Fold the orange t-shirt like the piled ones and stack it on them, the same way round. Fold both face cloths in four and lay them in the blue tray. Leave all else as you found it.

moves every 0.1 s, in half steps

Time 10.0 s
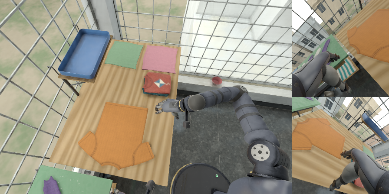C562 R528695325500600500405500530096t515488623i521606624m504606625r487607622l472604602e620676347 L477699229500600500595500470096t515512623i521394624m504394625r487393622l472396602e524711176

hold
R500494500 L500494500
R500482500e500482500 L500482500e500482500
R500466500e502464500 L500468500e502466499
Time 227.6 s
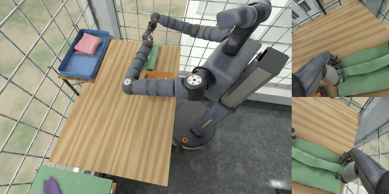C562 R504724491528592473411535529031t515524624i521570625m504570625r487570622l472572609e589689487 L494724444536592516593464497030t515476624i521431626m504431625r487430622l472428609e477671358

R502486500501496502500 L502486499497504503500
R504484499503492505500 L502482499497510505500
R506480500507488506500 L504480499498514508500
R509478498508486508500 L506478500497518512500
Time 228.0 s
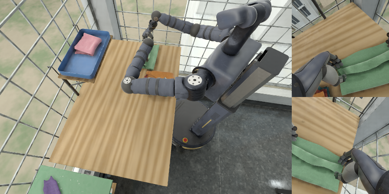C562 R505721491526594477409532525031t515524624i521570625m504570625r487570622l472572609e591689488 L494721444533594512594468491030t515476624i521431626m504431625r487430622l472428609e477670358

R509478498508484510500 L509478498497520514500
R509478496507480512500 L509476498497524514500
R511476499509480513500 L509476498497524514500
R511478499507482512500 L507478498498522516500
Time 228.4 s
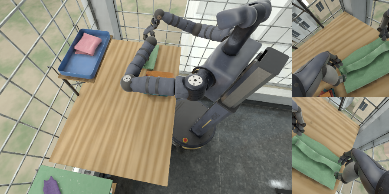C562 R506716491521597486403522514031t515524624i521570625m504570625r487570622l472572609e595690490 L495716443525597505594477476030t515476624i521431626m504431625r487430622l472428609e477666359

R509480498507484512500 L507480498498520514500
R507482498505486512500 L507484498497518512500
R506486500504490507500 L505488497498514508500
R504494499501494502500 L502494499501506504500
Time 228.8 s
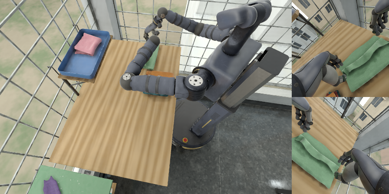C562 R508712491514599493401514504031t515524624i521570625m504570625r487570622l472572609e599690492 L496712442516599501592485463030t515476624i521431626m504431625r487430622l472428609e476664360

L500498500
L500500500500500500500
hold
R501502496499500504500 L502502500502500500500
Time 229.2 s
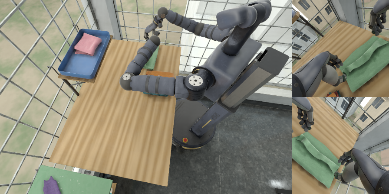C562 R508712491514599493401514503031t515524624i521570625m504570625r487570622l472572609e599691492 L496712443515599501592486463030t515476624i521431626m504431625r487430622l472428609e476664360

R501504488495500511500 L506504501509500506500
R501510480492498516500 L511510505514500512500
R503514472488496522500 L513512505518498517500
R504516468487494526500 L515516508522498520500
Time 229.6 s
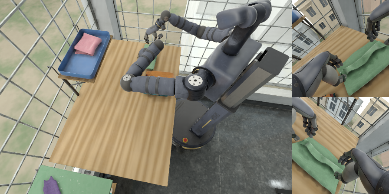C562 R508714486500599486400500500031t515524624i521570625m504570625r487570622l472572609e604696491 L498714444505599512593500463030t515476624i521431626m504431625r487430622l472428609e477666359

R503518466487494528500 L515518508524500521500
R502518469487494528500 L515520506522502520500
R501520473490494524500 L511520505518502519500e505518505
R499520479495496519500 L507520504513502516500e504512507
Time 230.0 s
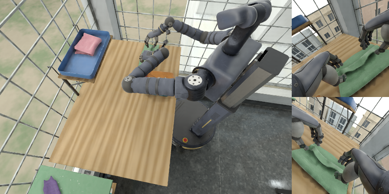C562 R507718479482596478402481497031t515524624i521570625m504570625r487570622l472572609e612706487 L500718446491596527591519463030t515476624i521431626m504431625r487430622l472428609e478671360

R499520487498498516500 L506520501509500513500
R498520491498500514500 L502520500505500512500
R498518493499500510500 L500520502503500511500
R497516495500500508500 L498518501504500509500
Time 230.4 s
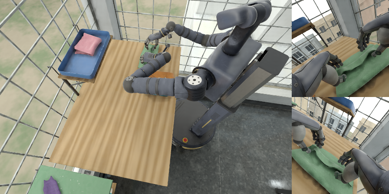C562 R506723477473593477404471496031t515524624i521570625m504570625r487570622l472572609e617711484 L500723447483593531589529464030t515476624i521431626m504431625r487430622l472428609e479675361

R497514497499500506500 L496516501503500505500
R497514497499500504500 L496512501501500504500
R494510499 L496510501
R494506500500500502500 L496506501
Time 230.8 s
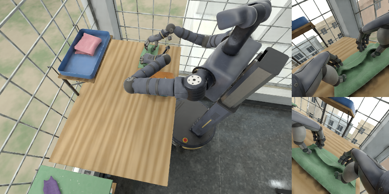C562 R505725477471593476405470496031t515524624i521570625m504570625r487570622l472572609e617712483 L499725447481593532588531464030t515476624i521431626m504431625r487430622l472428609e479676362

R496502501 L496504501
R494500500 L496500501
R492500500 L494500500
R491500502 L492498500
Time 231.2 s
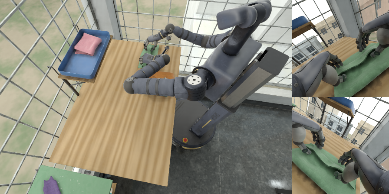C562 R504725477471593476405469496031t515524624i521570625m504570625r487570622l472572609e616712482 L498725447481593531588530464030t515476624i521431626m504431625r487430622l472428609e479676361

R489500503 L491500502
R487498503 L489498501
R487500503 L487498501
R484498504 L487496503
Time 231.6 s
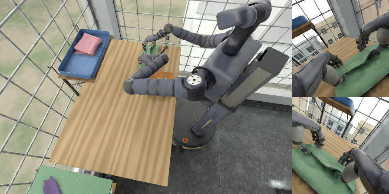C562 R501725478471593476405469497031t515524624i521570625m504570625r487570622l472572609e614712482 L496725447481593531588530464030t515476624i521431626m504431625r487430622l472428609e479675360

R482494506 L484494504
R482494508 L483494504e495486495
R482496508 L481494501
R483496510 L483496502502500500500
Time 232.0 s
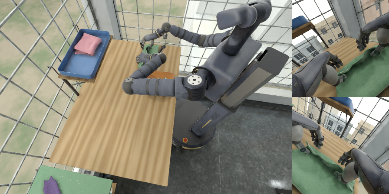C562 R496724480471593476405469496031t515524624i521570625m504570625r487570622l472572609e608709482 L491724448481593532588531464030t515476624i521431626m504431625r487430622l472428609e478673358

R484498514 L483498502
R487500519 L481500501
R490500524 L480500499
R491500527 L482500497
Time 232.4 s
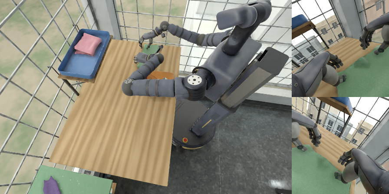C562 R494724484471593476405469496031t515524624i521570625m504570625r487570622l472572609e606708483 L488724448481593532588531464030t515476624i521431626m504431625r487430622l472428609e477672356

R492500531 L485500496
R495500534 L483500494
R497500534 L482500491
R498498532 L484498490
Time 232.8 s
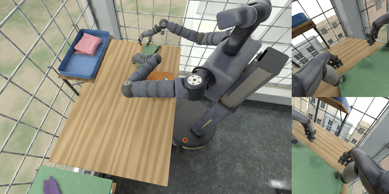C562 R493724491471593476405469496031t515524624i521570625m504570625r487570622l472572609e604705484 L484724447481593532588531464030t515476624i521431626m504431625r487430622l472428609e477672353

R497496526 L486496490
R497496518500500498500 L488494491499500498500
R495492513501500494500 L489490493497500495500
R493486511502502492500 L489486493498500493500
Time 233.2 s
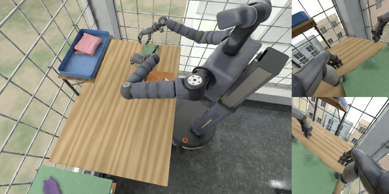C562 R492722495473593476404472496031t515524624i521570625m504570625r487570622l472572609e602703485 L481722445483593531589528464030t515476624i521431626m504431625r487430622l472428609e476671350

R494484507501502490500 L491486494496500491500e495480488
R495484505501500490500 L493486496496500491500e496480493
R495486503500500492500 L493486496496500491500e498484493
R498488501500500494500 L495488497498500493500
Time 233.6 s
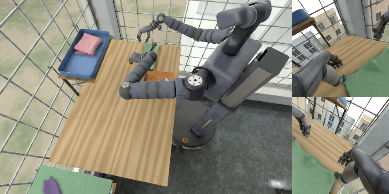C562 R491720496479595477402478497031t515524624i521570625m504570625r487570622l472572609e598698487 L480720444489595528591521463030t515476624i521431626m504431625r487430622l472428609e475667348

hold
hold
hold
R506498500502498500500 L504498501498506500500t500502500i500499499m500498500r500499500l500498500
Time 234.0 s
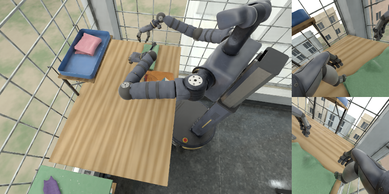C562 R491719496480595477402479497031t515524624i521570625m504570625r487570622l472572609e597697487 L480719444490595528590521463030t515476624i521431626m504431625r487430622l472428609e475666347

R515494498 L506498500496510499500
R524492496504498499500 L509496498496514499500t500501500l500499500
R528490495504496499500 L509496498496518499500i500499500
R533488494504496501500 L509496498495520497500
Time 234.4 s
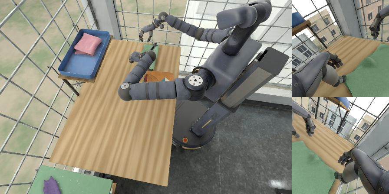C562 R496717495481596479402479494031t515524624i521570625m504570625r487570622l472572609e601698488 L482718443494596526586518452033t515477624i521430625m504429625r487429622l472427609e475665345

R534488494506496501500 L511498499495520497500
R537488491506494500500 L513496499494522499500
R540488490506494500500 L513496499494526500500
R542488488506494500500 L513496499494528500500e499484487
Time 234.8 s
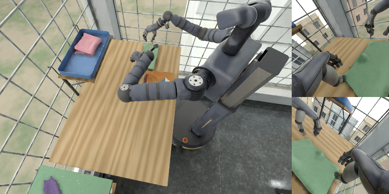C562 R505715493481597483403479489031t515524624i521570625m504570625r487570622l472572609e609700491 L485718443499598522575515436033t515477624i521429625m504429625r487429622l472427609e475663342

R544490489506494501500 L515498500494528499500e499480489
R547492487504492501500 L515498500492528498500
R547496485504492499500e543500511 L515498500492528500500
R545496485504492501500 L515498500493530502500
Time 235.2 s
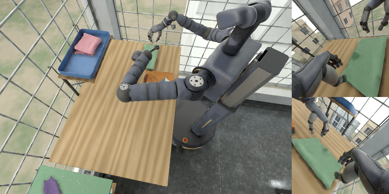C562 R515713491481597486404479483031t515524624i521570625m504570625r487570622l472572609e618701493 L488718443504599516560511421033t515477624i521429625m504429625r487429622l472427609e474659340

R548498483504492501500 L517500498493532502500
R548498481504490501500 L519500499494532500500
R547500479504490501500 L518500501494532500500
R545502478503490503500 L518502501493534502500
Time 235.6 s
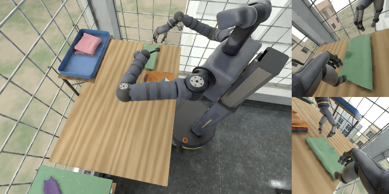C562 R525713486481597488405478476031t515524624i521570625m504570625r487570622l472572609e628702493 L492718443505599510539507408033t515477624i521429625m504429625r487429622l472427609e474656339

R545500478503490503500 L520504501495534505500
R543500478503490503500 L520504501495534505500
R541500476503490503500 L520504501495532503500e499484512
R539500475503492503500e523496498 L518506501495530503500e499484512
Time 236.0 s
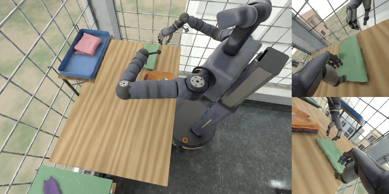C562 R534713481479597490408477468031t515524624i521570625m504570625r487570622l472572609e638702493 L496719443504600505514504401033t515477624i521429625m504429625r487429622l472427609e474653341

R539500477501492502500e538500497 L515508500497530503500e499488510
R535502478501492502500 L510506501497528503500
R532500481501492502500 L508506502497524503500
R527500482500492502500 L506510501497520503500
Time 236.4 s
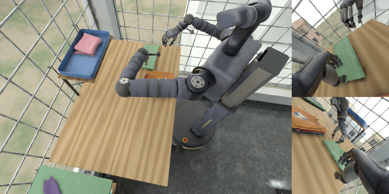C562 R542713477477597490411475463031t515524624i521570625m504570625r487570622l472572609e646702492 L498720443502600502494502400033t515477624i521429625m504429625r487429622l472427609e474651343

R525500482500494502500 L502512500498518501500
R520500485500494502500 L500516500498518501500
R516498487 L500518498500516502500
R508500494500498500500 L500518500500512502500
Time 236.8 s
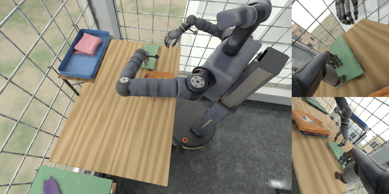C562 R546713474477597489412474460031t515524624i521570625m504570625r487570622l472572609e651702492 L498724443501600500482500402033t515477624i521429625m504429625r487429622l472427609e474652345

L500516500500510502500
R500500500 L500516500
L500514500
L500512500
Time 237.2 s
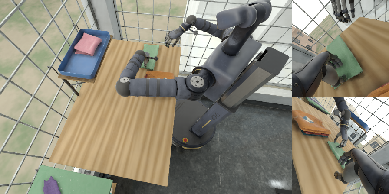C562 R546713474477597489412474459031t515524624i521570625m504570625r487570622l472572609e651702492 L498727443500600500479500402033t515477624i521429625m504429625r487429622l472427609e474654346

L500510498
L500508498
L500508500
L500508500
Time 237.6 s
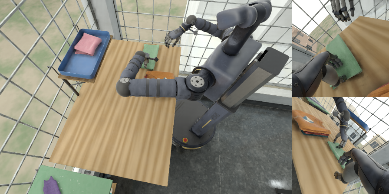C562 R546713474477597489412474459031t515524624i521570625m504570625r487570622l472572609e651702492 L498729443500600500479500402033t515477624i521430625m504429625r487429622l472427609e474655346

L500508500
Lm500501501
Li500499501
Lt500501501
hold
Lt500496500i500504500m500504500r500504500l500505500
Lt500494500i500505500m500505500r500505500
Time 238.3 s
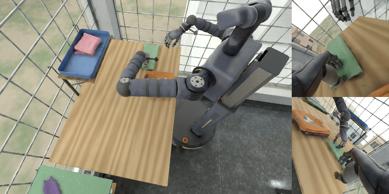C562 R546713474477597489412474459031t515524624i521570625m504570625r487570622l472572609e651702492 L499729443500600501479501402030t515477625i521431626m504431625r487431622l472429609e474655346

Li500506500m500505500r500505500l500505500
Lt500494500i500506500m500505500r500505500l500505500
Lt500494500i500506500m500505500r500505500l500505500
Lt500494500i500506500m500505500r500505500l500505500
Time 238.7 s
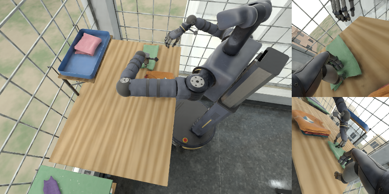C562 R546713474477597489412474459031t515524624i521570625m504570625r487570622l472572609e651702492 L499729443500600501479501402018t515471625i521438626m504437625r487437622l472435609e474655346

Lt500494500i500507500m500505500r500505500l500505500
Lt500493500i500507500m500505500r500505500l500505500
Lt500493499i500507499m500505500r500505500l500505500
Lt500492499i500508499m500505500r500505500l500505500
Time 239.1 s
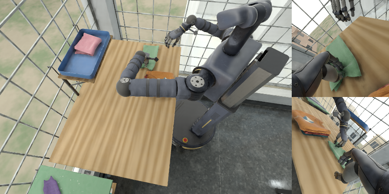C562 R546713474477597489412474459031t515524624i521570625m504570625r487570622l472572609e651702492 L499729443500600501479501402009t515466625i521443626m504442626r487443622l472441609e474655346

Lt500495499i500508499m500506500r500505500l501505500
Lt500497499i500503499m500506499r500505500l501505500
L499508496i500502499m500507499r500506500l500505500
Li499501499m500507499r500506500l500505500
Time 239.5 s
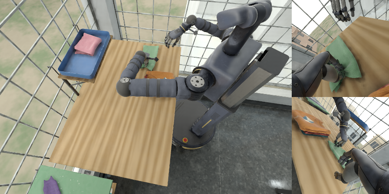C562 R546713474477597489412474459031t515524624i521570625m504570625r487570622l472572609e651702492 L499729443500600501479501402006t514467625i521447626m504446626r487449622l472448609e474655346

L499508498498500500500t501496499i500500499m500504499l500504500
Lt502483495i499511496m500504497
Lt504470489i499517493m501507496
Lt505461482i498522490m501509495
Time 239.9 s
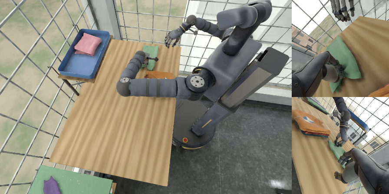C562 R546713474477597489412474459031t515524624i521570625m504570625r487570622l472572609e651702492 L499729443500600500479500402002t513466625i518450625m504448625r487452622l472451609e474655346

hold
hold
Lm500509495
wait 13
L500502498
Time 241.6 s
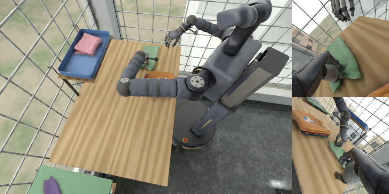C562 R546713474477597489412474459031t515524624i521570625m504570625r487570622l472572609e651702492 L498729443500600500479500402001t513465625i521450626m504448625r487452622l472451609e474655346

L500498500
L500492502
L501486504498500500500
L502484507i498521490
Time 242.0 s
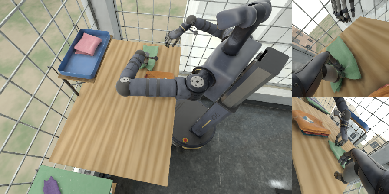C562 R546713474477597489412474459031t515524624i521570625m504570625r487570622l472572609e651702492 L499727443500600499479499402001t513465625i521450626m504448625r487452622l472451609e474654347

Re502500500 L502482509m501510495e499484510
L502480509498500501500
L503478511
L503480513496500501500
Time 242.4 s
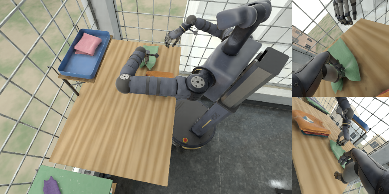C562 R546713474477597489412474459031t515524624i521570625m504570625r487570622l472572609e651702492 L499723445500600498479498402001t514465625i521450626m504448625r487452622l472451609e474651349

L503480513496500501500
L502480515496500501500
L504480517496500501500
L505478520493500502500
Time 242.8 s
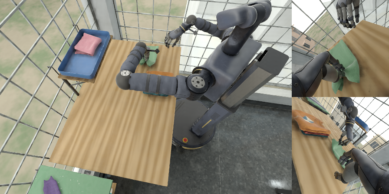C562 R546713474477597489412474459031t515524624i521570625m504570625r487570622l472572609e651702492 L500719448499600494479494402001t514465625i521450626m504448625r487452622l472451609e475649353

L506478526491500502500t506463482
L507478529491500502500
L506480533491500502500
L508480535489500503500
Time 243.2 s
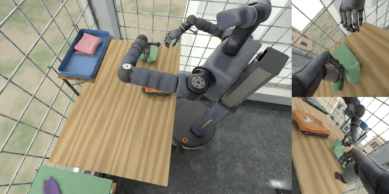C562 R546713474477597489412474459031t515524624i521570625m504570625r487570622l472572609e651702492 L501714454498599488479488403001t514465625i521450626m504448625r487453622l472451609e476646362

L509482535487500503500
L509488537487500503500
L507494537489500503500
L508498535489500503500e523490555
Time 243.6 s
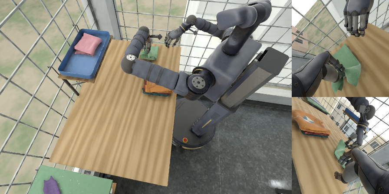C562 R546713474477597489412474459031t515524624i521570625m504570625r487570622l472572609e651702492 L503711463495597478479477405001t514465625i521450626m504448625r487453622l472451609e482643376

L508502535489500503500
L509506537489500503500
L509510537489500503500
L507512537489500503500
